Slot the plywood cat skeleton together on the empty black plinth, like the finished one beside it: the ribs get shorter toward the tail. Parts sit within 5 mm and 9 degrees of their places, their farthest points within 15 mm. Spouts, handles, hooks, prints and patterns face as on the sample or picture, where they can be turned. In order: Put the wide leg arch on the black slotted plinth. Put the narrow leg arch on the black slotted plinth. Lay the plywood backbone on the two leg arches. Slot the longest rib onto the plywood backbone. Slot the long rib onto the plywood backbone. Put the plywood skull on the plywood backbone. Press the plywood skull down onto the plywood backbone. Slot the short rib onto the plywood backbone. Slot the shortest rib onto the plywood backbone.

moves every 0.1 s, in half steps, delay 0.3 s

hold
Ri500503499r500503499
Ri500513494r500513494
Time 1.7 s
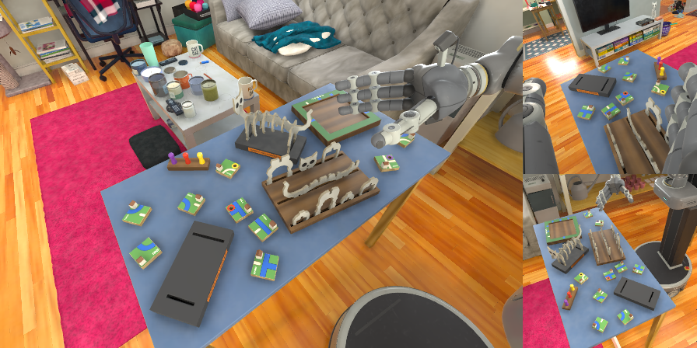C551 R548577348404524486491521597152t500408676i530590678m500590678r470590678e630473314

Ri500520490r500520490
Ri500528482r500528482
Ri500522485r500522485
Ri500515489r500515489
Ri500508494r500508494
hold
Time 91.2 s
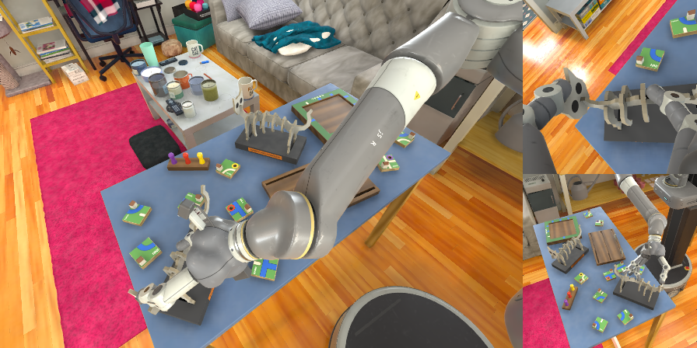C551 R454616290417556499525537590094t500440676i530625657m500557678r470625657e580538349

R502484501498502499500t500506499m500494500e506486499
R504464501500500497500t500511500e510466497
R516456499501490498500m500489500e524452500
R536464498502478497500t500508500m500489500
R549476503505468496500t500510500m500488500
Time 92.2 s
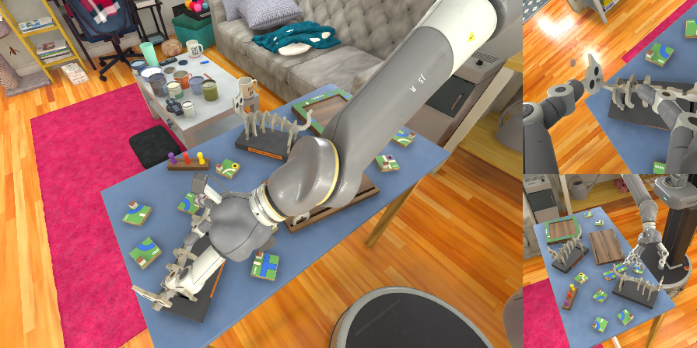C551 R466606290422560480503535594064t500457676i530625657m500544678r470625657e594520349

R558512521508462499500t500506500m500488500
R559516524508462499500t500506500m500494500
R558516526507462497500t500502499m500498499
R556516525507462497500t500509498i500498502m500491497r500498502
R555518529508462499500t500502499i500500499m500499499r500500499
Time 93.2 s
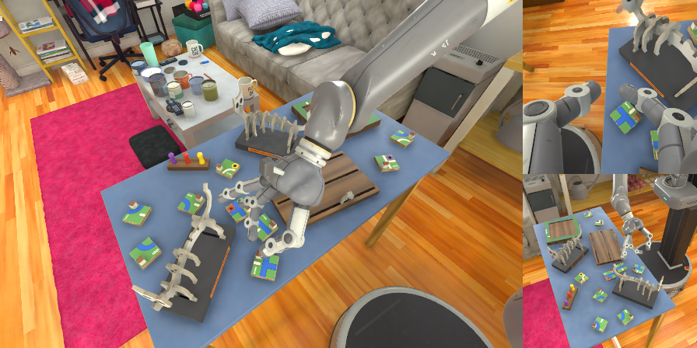C551 R499613302451567444440521577018t500478675i530624658m500519676r470620661e605499341

R543522533508462503500
R540522533508462503500i500502498r500501499
R536522535507462505500i500501499r500503497
R533522536505462503500
R532520535505462503500
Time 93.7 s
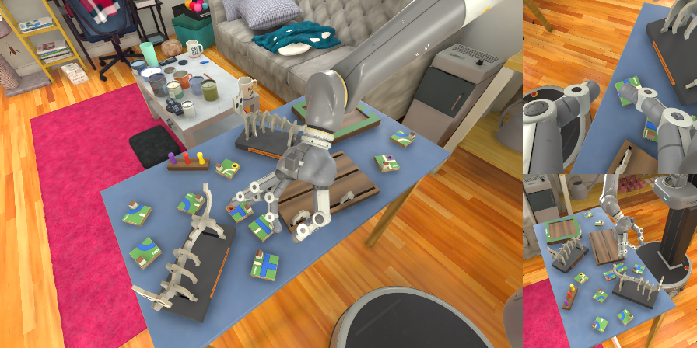C551 R513619311473570434414513550024t500475676i530625657m500523678r470622660e605504344

R529520532507462505500
R525520534505462506500
R520520534505464506500
R516520533505464506500
R511520532504462505500
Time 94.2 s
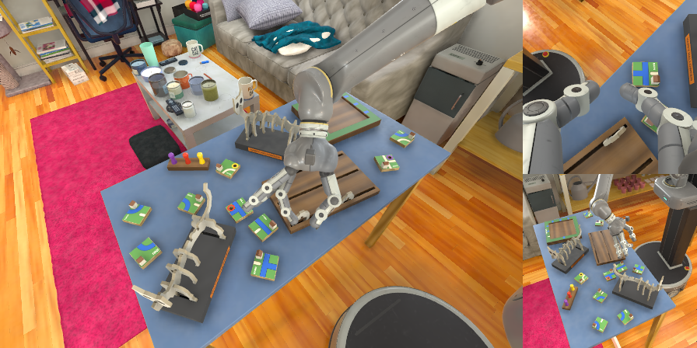C551 R522624320491572432402507520024t500475676i530625657m500523678r470622659e602510347

R506520533503462507500
R500520532503464507500
R495518528503466507500
R487518525503468507500
R486520520502474504500
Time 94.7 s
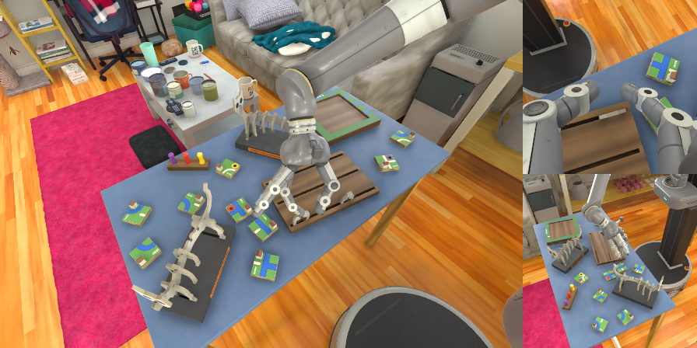C551 R525629330510575434401500484024t500475676i530625657m500523678r470622659e595518349

R486524512500482503500
R491518506500490503500
hold
R500500500
R500500500
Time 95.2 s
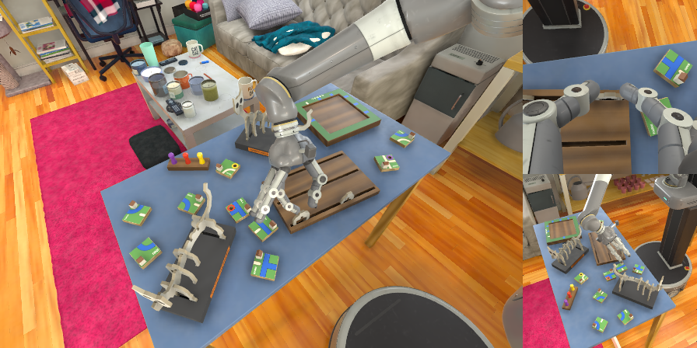C551 R522635335522576439408495461024t500475676i530625657m500523678r470622659e585527348

hold
R500506500
R497516498503500500500
R496522499
R497524500
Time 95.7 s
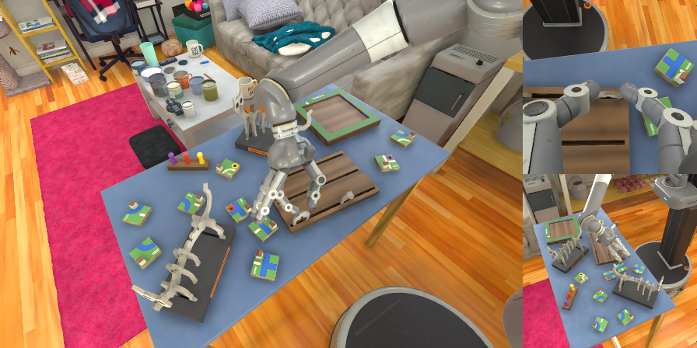C551 R522635335522576439408495461024t500475676i530625657m500523678r470622659e584528348

R500518500
hold
hold
Rt500504500m500496500r500503497
Rt500505500m500495500
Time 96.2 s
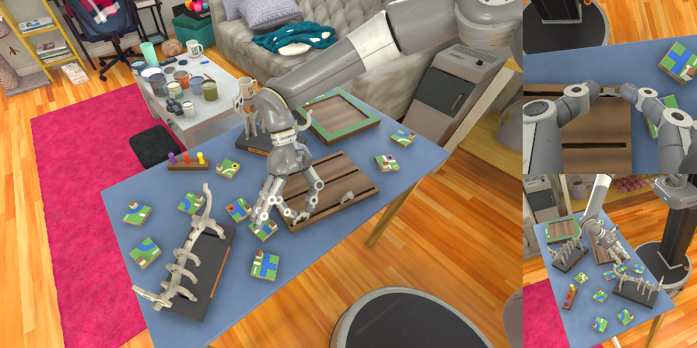C551 R522641335522577440408496461024t500475676i530625657m500523678r470622659e582531348

Rt500505500m500495500
Rt500505500m500495500r500503497
Rt500505500m500500499
Rt500506499m500500499
Rt500503499m500495498
Rt500504498i500496503m500489497r500502499
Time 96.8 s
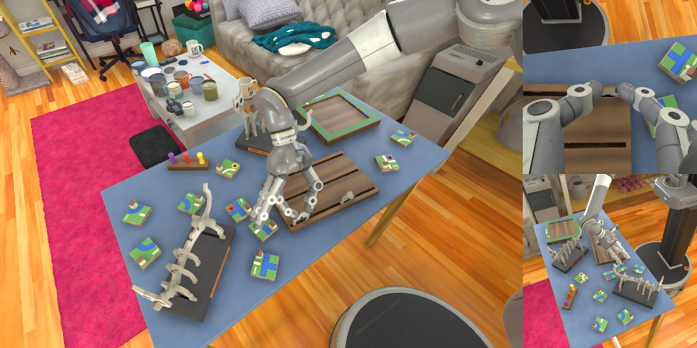C551 R522640335522577440408496461017t500479676i530625657m500519679r470621660e582531348

Rt500506497i500493506m500484495r500497502
Rt500507497i500493506r500493506
R502498501i500492506m500485495r500492506
R503480500i500492506r500492506
R502462494t500505498i500492506m500491497r500492506
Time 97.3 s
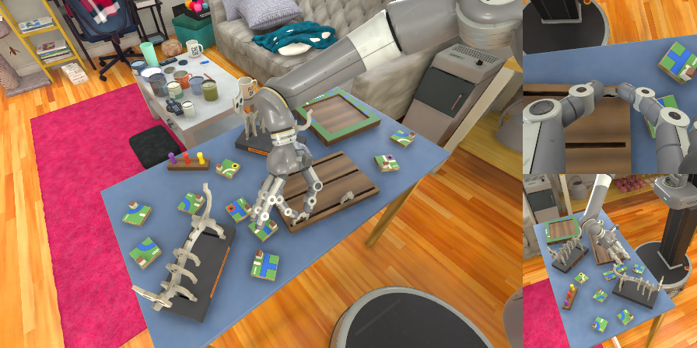C551 R522640335522577440408496461016t500481676i530620660m500520679r470620661e582531348

R487446474500502500500t500505498i500492505r500493505
R471438455500504500500i500492505
R451438448500506500500t500502499i500494504m500497499r500501499e488470482
R434444451500510500500i500496502
R423448456498516499500i500499500r500503498
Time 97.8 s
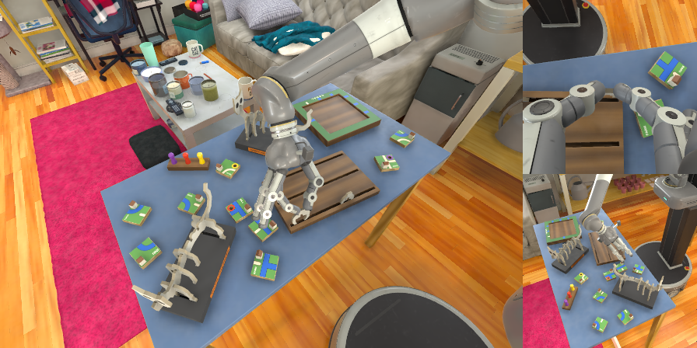C551 R520631331521577440408496462009t500482675i530608669m500514677r470608670e583525347

R420450458498520499500t500503499i500501499r500500499
R417452461499524502500
R417454466499528502500t500504499i500501500m500495498r500498501
R415458467499532502500i500497502m500493498r500494504
R413460471500534500500t500505498i500494503m500492497r500492505
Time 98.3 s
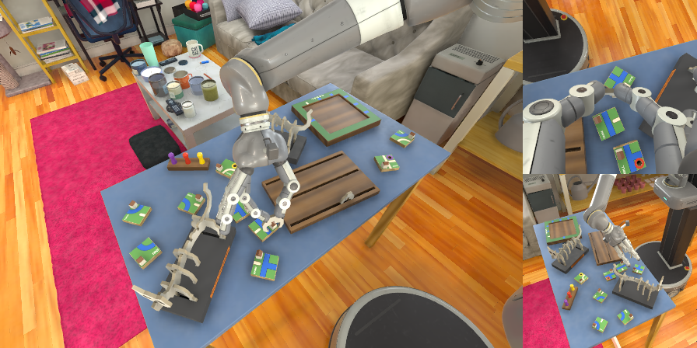C551 R498615317512577437403496477010t500482675i530605671m500515677r470609669e576518339

R412466475500536500500t500506498i500494503m500491497r500492504
R413472478499536502500t500507497i500494503m500490496r500495503
R414482483500538503500i500495503r500495502
R416496487500536503500r500495502e482510490
R433524494500526503500t500507498i500497501r500497501
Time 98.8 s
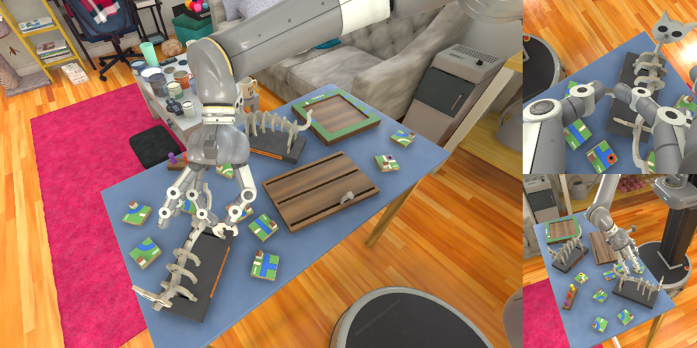C551 R475605310494577436400497506009t500482675i530600674m500514677r470601674e570517334

R454548502499518502500r500498501
R478550504
R495540504
R500524503
hold
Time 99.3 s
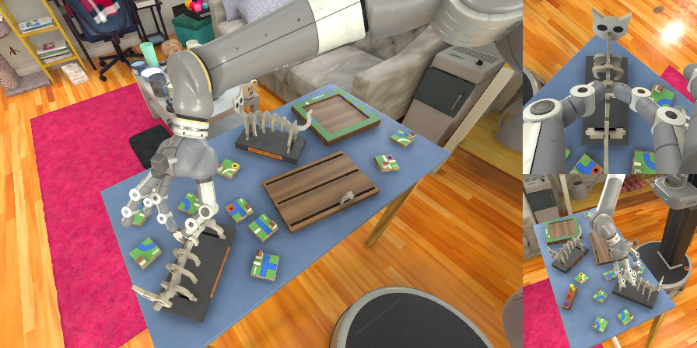C551 R457610307479577439404497529008t500483675i530595676m500514677r470596676e563522331

hold
hold
hold
R502498504502502501500
R504496508
R508494510
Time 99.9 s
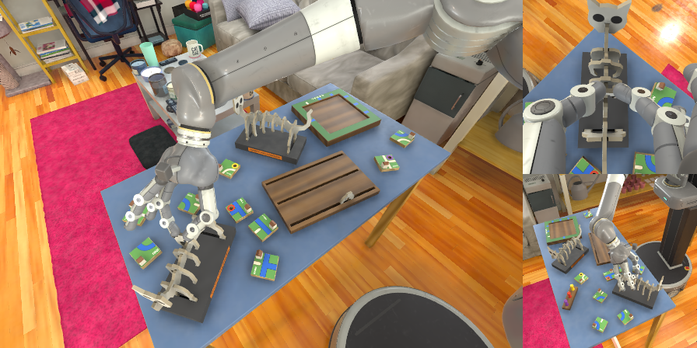C551 R457614308478577440405496530008t500483675i530595676m500514677r470595676e563525332

R506496509
R502500504
R500504500
R500508500
R500510500
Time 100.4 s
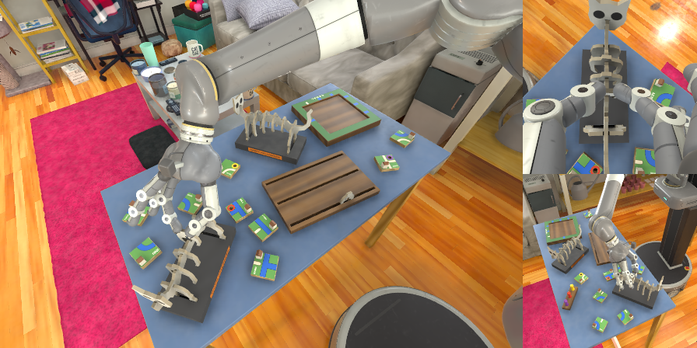C551 R458613310477577440405496531008t500483675i530595676m500514677r470595676e564524333

R500510500
R500510500
R500510500
R500510500
R502510501
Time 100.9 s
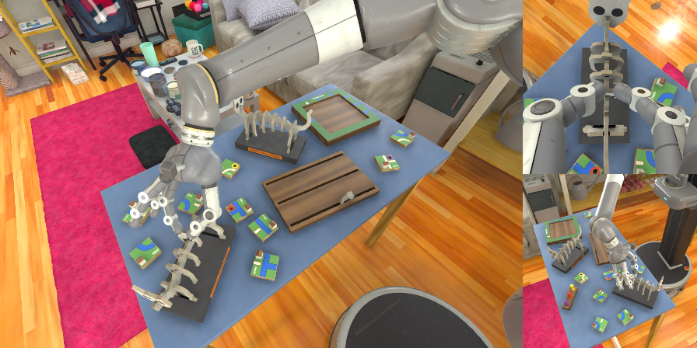C551 R458616310477577440405496530008t500483675i530595676m500514677r470595676e563526333

R502510501
R500510500
R501510498
R500510500
R500510500
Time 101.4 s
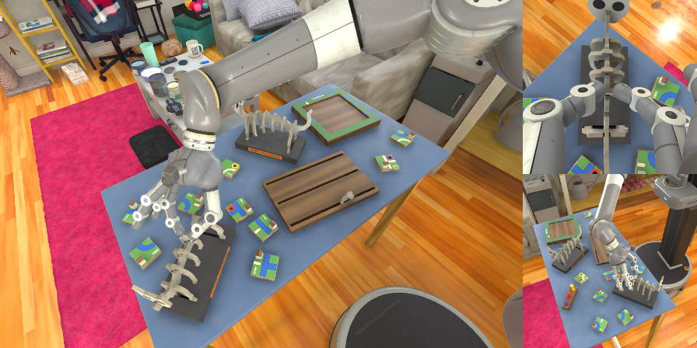C551 R458618310477577440405496530008t500483675i530595676m500514677r470595676e563527333

R500510500
R500510500
R500512500
R500500500
hold
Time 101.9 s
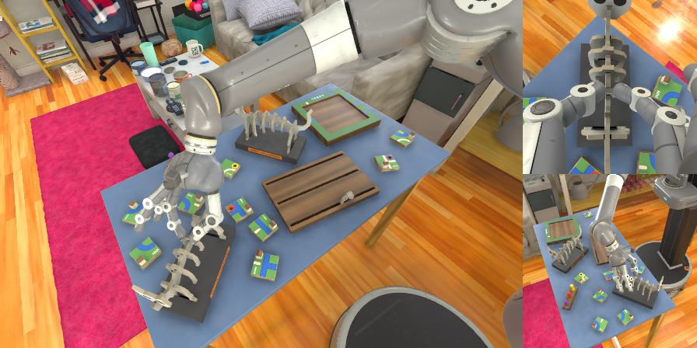C551 R458620310477577440405496530008t500483676i530595676m500514677r470595676e563528333

hold
R500502500
hold
hold
Rr500499500
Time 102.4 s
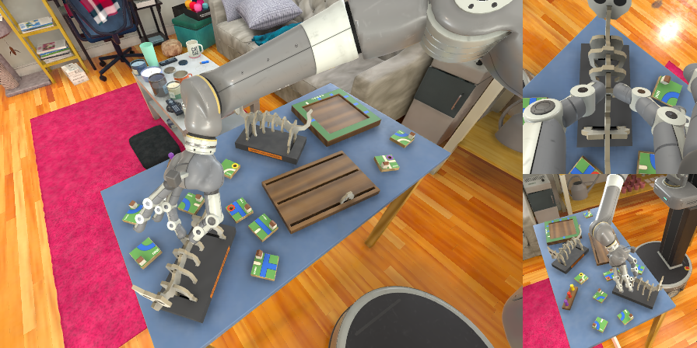C551 R458620310477577440405496530008t500483676i530595676m500514677r470595676e563528333

Rt500503499m500495498
Rt500499500m500501500r500501500
Rt500498500m500502500r500501500
Rt500497500m500503500
Rt500497500
Rm500502500
hold
Ri500512494r500512494
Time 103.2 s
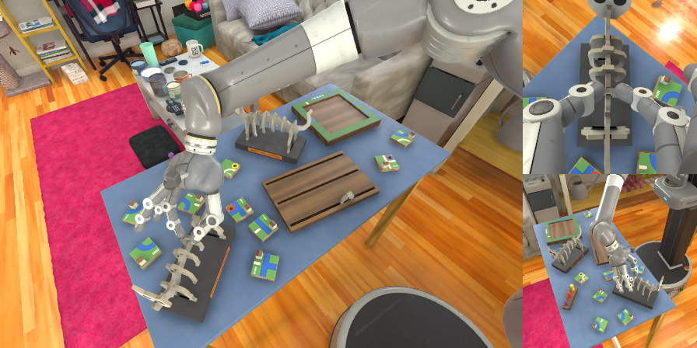C551 R458621310477577440405496530013t500480676i530595676m500517677r470596676e563528333

R500484500t500496500i500517491m500504500r500517491
R503464500i500517490m500504501r500517490
R520448499499490502500i500516489m500504501r500513491
R545446502497478500500i500514490r500509493
R571462511496470499500r500510492
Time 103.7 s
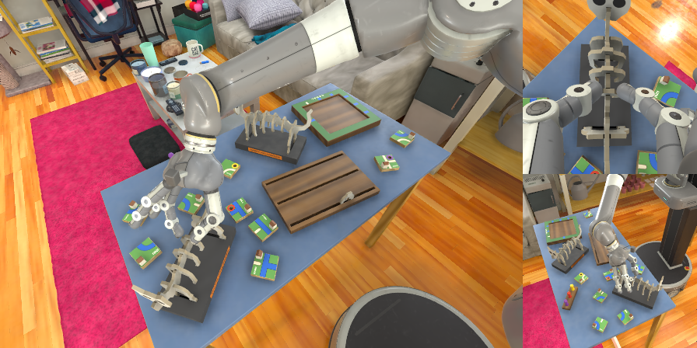C551 R458617310477577440405496531021t500477676i530609669m500521677r470610669e564526333

R592482518496466499500i500506495r500508493
R600498524496468499500
R602508528496472499500i500501499
R603516531496474499500i500503497
R603518534497474498500i500504496r500501499
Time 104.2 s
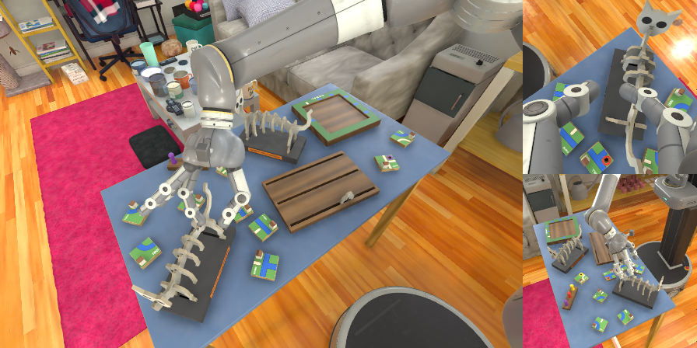C551 R476609312491575435400495508024t500475676i530623659m500522678r470622659e570520336

R601520537497476498500
R598522537497480498500e542502524
R600524539498482496500i500504496e542504524
R599526540498482496500
R596526541497482498500
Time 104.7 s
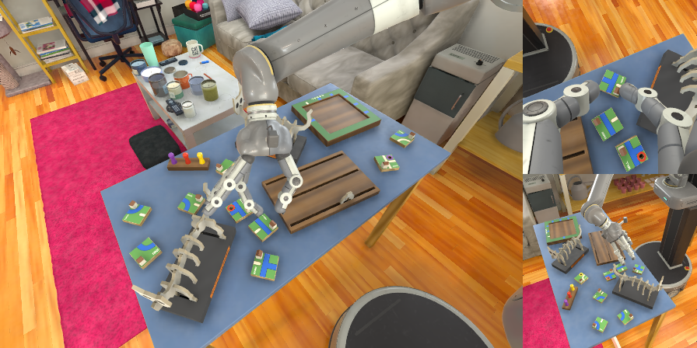C551 R504613321506573432401494485024t500475676i530622660m500522678r470624657e583517342

R594528544497484498500
R596530548500486497500
R593530548500488497500
R590532549500488497500
R587536554498490499500
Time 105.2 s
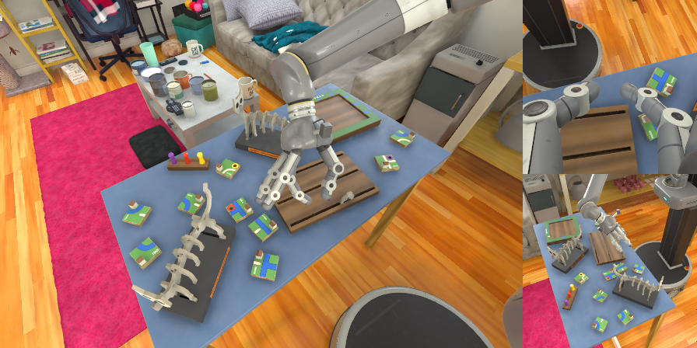C551 R533621334518572433405495470024t500475676i530622660m500522678r470625657e597517349

R572542553498492499500
R556550552501494498500
R531550536501496498500
R511546520
R500532507
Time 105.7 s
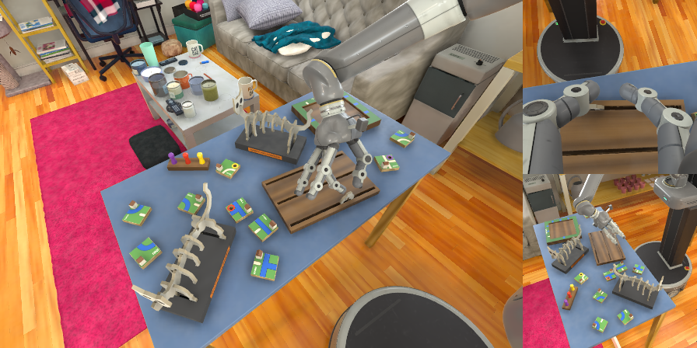C551 R555632349524571434408495462024t500475676i530622660m500522678r470625657e604522353

hold
hold
hold
hold
R500512500
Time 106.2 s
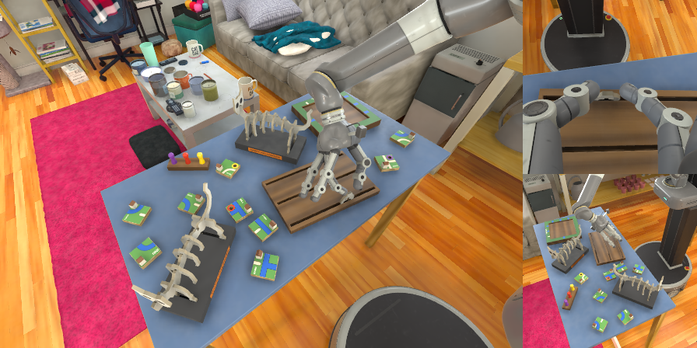C551 R556639351524571434408496461024t500475676i530622660m500522678r470625657e603527354

R501522498e503520507
R500524500
R502520501
hold
R500502500
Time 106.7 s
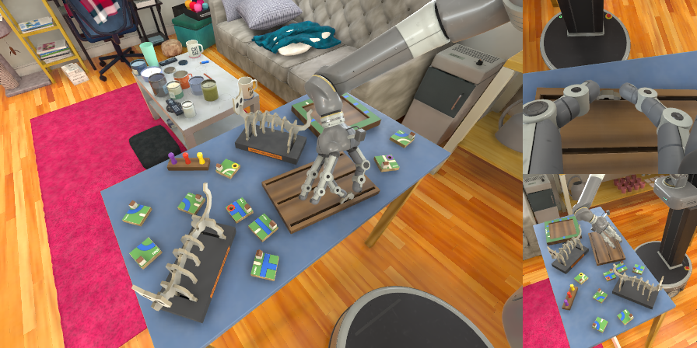C551 R556642351524571434408496462024t500475676i530622660m500522678r470625657e603529355

R500500500t500504500i500503497m500495500
Rt500505500
Rm500494500
Rt500505500m500494500
Rt500505500m500495500
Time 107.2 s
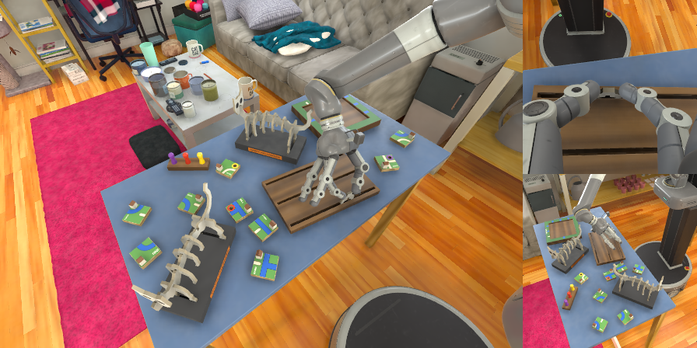C551 R556644351524571434408496461019t500477676i530621660m500519678r470625657e603531356

Rt500501500m500498499
Rt500503498i500502498m500494497r500498502
Rt500505497i500498501m500489495r500493506
R500496500t500506497i500494505
R500480500t500507498i500493505m500489496r500492506
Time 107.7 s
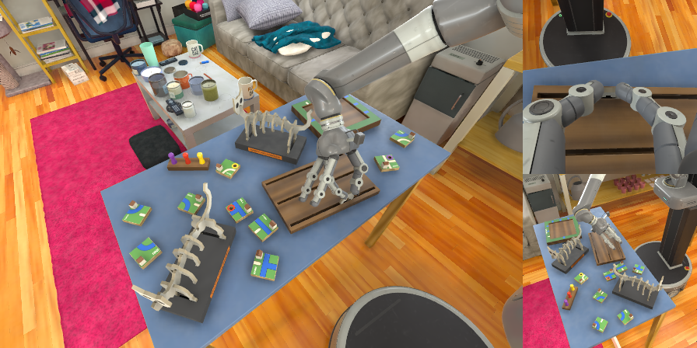C551 R556644351524571434408496461013t500480676i530620661m500516678r470624657e603531356

R494460501500502500500t500507498i500495504r500492506
R472448502500514500500i500495503r500492506
R447444502500524500500i500494504r500492505
R426448497500530500500m500489496r500492505
R413454488500530500500i500495503r500492505
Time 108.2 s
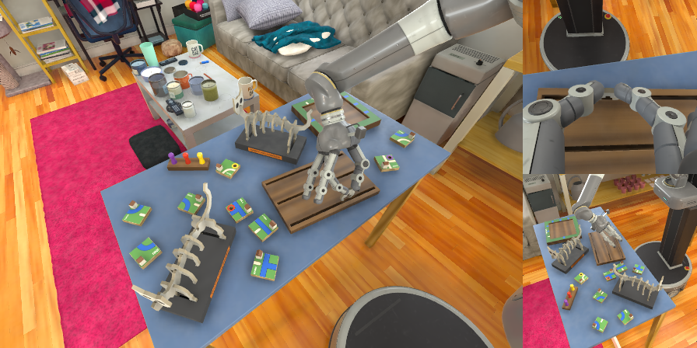C551 R555638351523571433407496463011t500481676i530612668m500515678r470614665e603528355

R409460483500528500500r500492505
R409462480500526500500r500492505
R410462478500524500500i500497502r500493503
R411464477500522500500e476498493
R411464474499520502500
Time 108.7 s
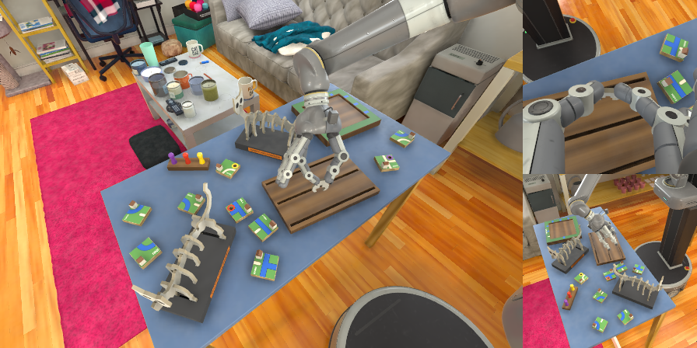C551 R530624348504571430400497492011t500481676i530604672m500515678r470601674e599523352

R409464473499520502500i500500499r500498501
R409464470500518500500
R410466468502516501500t500507497i500500499r500498501
R411466467500516503500i500496502
R411466467499516502500i500493503
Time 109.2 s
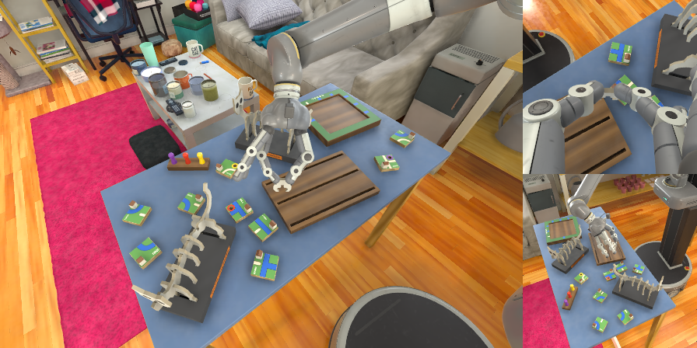C551 R504613341491571430401498510011t500481676i530602673m500515678r470596676e590522348

R410468464500514500500
R411470459502512501500
R413472456500512503500
R415478455499510502500
R420496451500508500500
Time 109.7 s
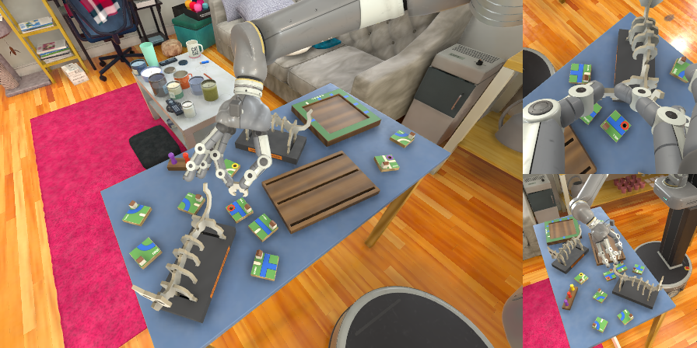C551 R479604331482571432403498523011t500481675i530595676m500515678r470594676e577521341

R431520449502508501500
R460546462
R488562482
R503560495e502530514
R503542500
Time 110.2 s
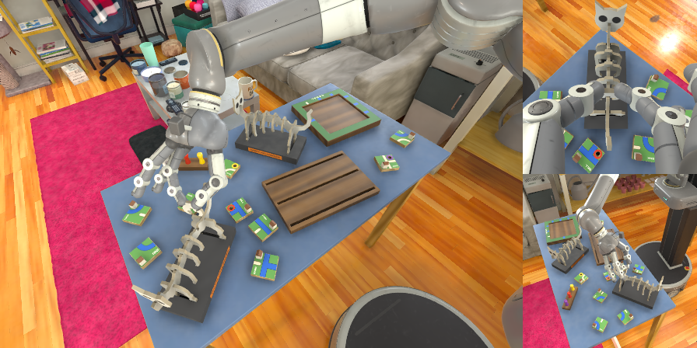C551 R460606318477571434405498530011t500481675i530595676m500515678r470594676e565526335

R502522501
hold
hold
hold
hold
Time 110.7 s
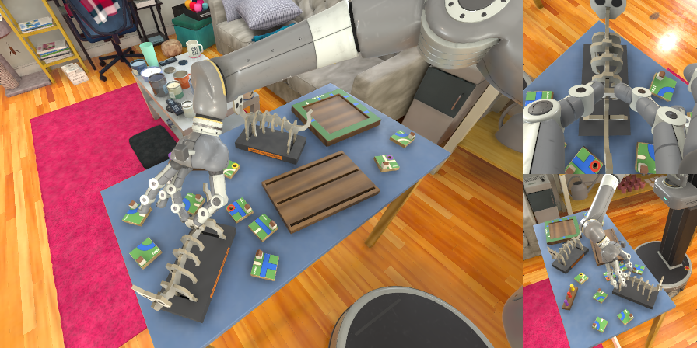C551 R460616317477571434405497530011t500481675i530595676m500515678r470594676e565532336

R503502500
R503506500
R503508500499500502500
R500510500
R500510500
R500508500
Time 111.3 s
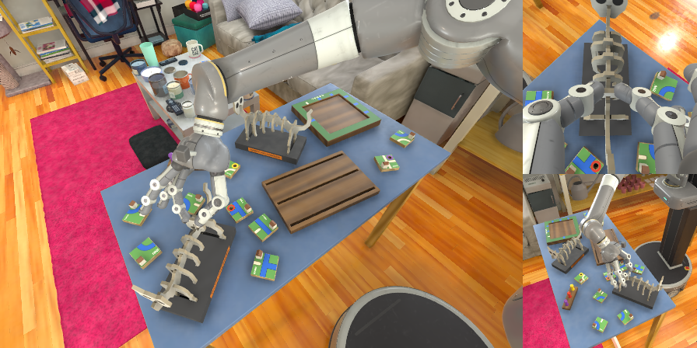C551 R460617317476571434405497530011t500481675i530595676m500515678r470594676e565532337

R500508500
R502510501
R502510501
R500510500
R500510500
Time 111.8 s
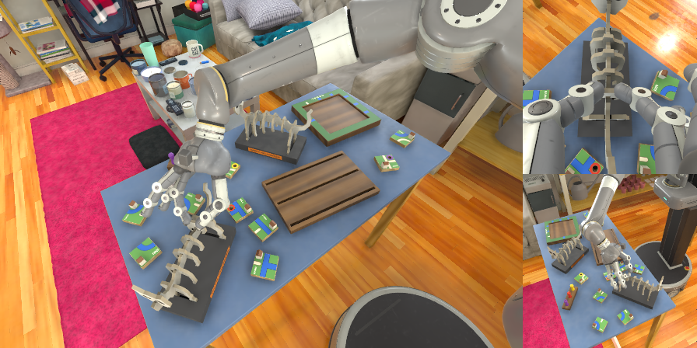C551 R460619317476571434405496530011t500481675i530595676m500515678r470594676e565533337

R501510498
R500510500
R500510500
R500510500
R500510500
